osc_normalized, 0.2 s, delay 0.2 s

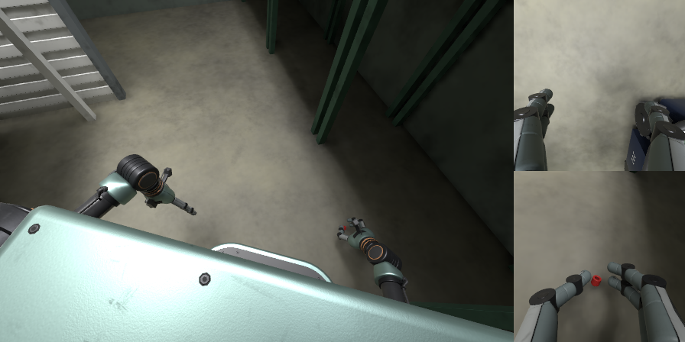R 439 -277 47, 61 21 -77, 59 -76 27, 23, tips 0 -20 145, 12 19 147, -12 20 147. L 293 359 219, 0 0 -100, 0 -100 0, 126, tips 0 75 145, 12 -74 147, -12 -74 147. Base. Camera 116 17 900, 49 12 -86, 25 -97 0

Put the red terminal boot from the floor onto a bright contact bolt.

[0.000, 0.001, -0.070, -0.014, -0.004, 0.014, 0.63, 0.000, 0.000, 0.000, 0.000, 0.000, 0.000, 0.000, 0.000, 0.000, 0.000, 0.000, 0.000, 0.000, 0.000, 0.000, -1.00, 0.000, 0.000, 0.000, 0.000, 0.000, 0.000, 0.000, 0.000, 0.000, 0.000, 0.000, 0.000]
